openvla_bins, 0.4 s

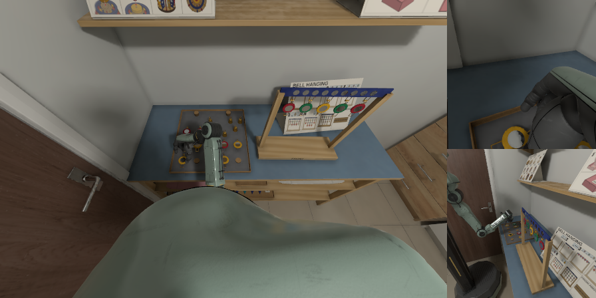R -223 34 791, -31 77 56, -74 -57 37, 45, tips 19 12 149, 20 100 150, 8 52 89, -14 48 80. Base. Camera 1550, 0 -54 -84

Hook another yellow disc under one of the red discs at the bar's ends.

127 138 144 128 128 128 86 128 131 128 127 126 128 128 128 128 128 128 128 128 128 128
